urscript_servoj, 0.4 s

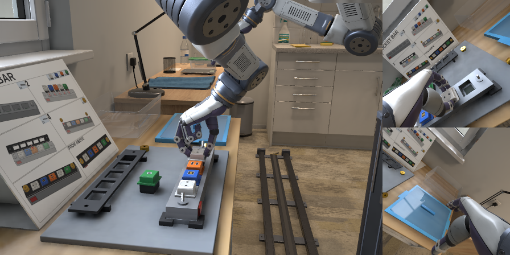R joints -35 23 39 135 46 -75 -8, 309 -410 236, 0 0 -100, 100 0 0, 96, tips 15 -12 123, 21 106 124, 4 106 125, -13 107 122, -28 104 102. L joints 56 23 -118 111 6 -81 112, 367 35 76, 0 1 -100, -100 5 0, 26, tips 15 -25 124, 23 -66 125, 6 -66 125, -10 -43 56, -22 -41 51. Torso joints 848. Base. Camera 275 823 368, 13 -95 -28, -99 -14 0
servoj([-0.6083, 0.4015, 0.6854, 2.3626, 0.8041, -1.3091, -0.1364]) # right
rq_move(0) # right
set_thumb([0.015, -0.012, 0.123]) # right
set_index([0.021, 0.106, 0.124]) # right
set_middle([0.004, 0.106, 0.125]) # right
set_ring([-0.013, 0.107, 0.122]) # right
set_little([-0.028, 0.104, 0.102]) # right
servoj([0.9711, 0.3931, -2.0584, 1.9286, 0.1034, -1.4163, 1.9619]) # left
rq_move(186) # left
set_thumb([0.015, -0.025, 0.124]) # left
set_index([0.023, -0.066, 0.125]) # left
set_middle([0.006, -0.066, 0.125]) # left
set_ring([-0.010, -0.043, 0.056]) # left
set_little([-0.022, -0.041, 0.051]) # left
set_torso([0.848])
set_base([0.000, 0.000, 0.0000])

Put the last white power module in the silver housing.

servoj([-0.6081, 0.4034, 0.6882, 2.3654, 0.8065, -1.3127, -0.1340]) # right
servoj([0.9669, 0.3820, -2.0768, 1.9002, 0.0954, -1.3970, 1.9802]) # left
rq_move(225) # left
set_thumb([0.016, -0.042, 0.119]) # left
set_index([0.022, -0.059, 0.123]) # left
set_middle([0.006, -0.057, 0.122]) # left
set_little([-0.021, -0.041, 0.051]) # left
set_torso([0.847])
